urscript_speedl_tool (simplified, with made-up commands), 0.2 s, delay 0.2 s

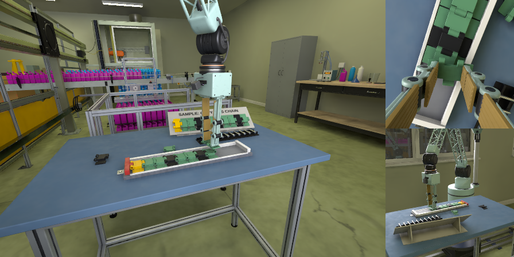R 62 250 653, -2 100 0, -50 -1 86, 41. Camera 324, -1 31 95, 100 3 0

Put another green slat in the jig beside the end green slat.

speedl(in_tool([-0.016, -0.008, 0.007, 0.01, 0.00, 0.10]), a=5)
rq_move(211)
